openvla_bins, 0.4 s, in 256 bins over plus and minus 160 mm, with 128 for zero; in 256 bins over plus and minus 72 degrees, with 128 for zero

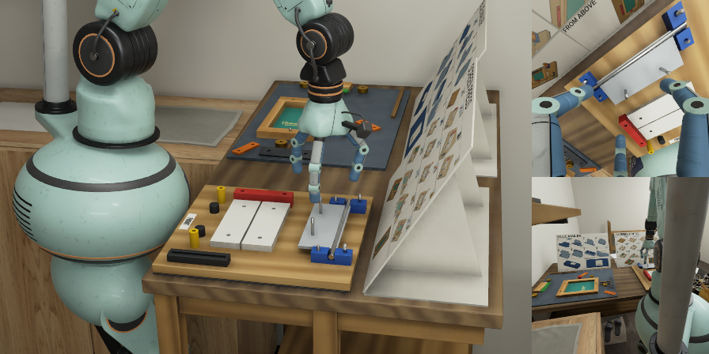R 104 2 1552, 3 91 42, -98 11 -18, 110, tips 0 -51 146, 60 35 147, -60 35 147. Base. Camera 766, -3 -91 -42

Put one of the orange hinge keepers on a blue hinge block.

133 120 140 127 112 121 196 128 128 128 128 128 128 128 128 128 128 128 128
